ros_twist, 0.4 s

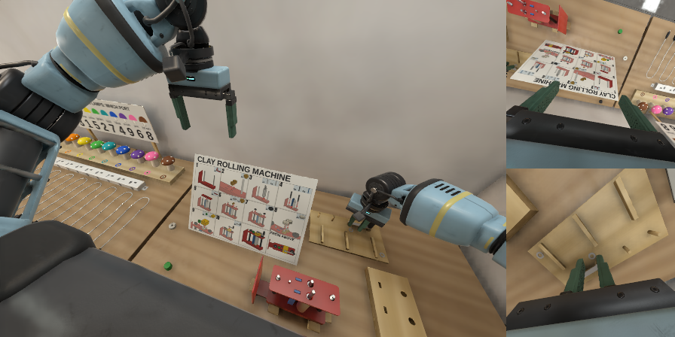R 567 -227 57, 0 0 -100, 37 93 0, 22. L 440 235 435, 0 0 -100, 0 100 0, 110. Base. Camera 135 26 616, 72 24 -65, 31 -95 0

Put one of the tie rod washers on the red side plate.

right_twist: {linear: {x: 0.001, y: -0.002, z: -0.004}, angular: {x: 0.00, y: 0.00, z: 0.00}}
right_gripper: {position: 0.022}
left_twist: {linear: {x: 0.000, y: 0.000, z: 0.000}, angular: {x: 0.00, y: 0.00, z: 0.00}}
left_gripper: {position: 0.110}
cmd_vel: {linear: {x: 0.000, y: 0.000}, angular: {z: 0.000}}
